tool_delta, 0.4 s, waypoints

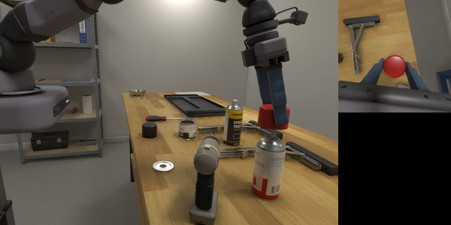R 247 120 483, 28 96 -3, -11 0 -99, 64. Camera 327, 0 24 97, 100 -2 0

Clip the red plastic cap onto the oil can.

R502503506500501500490
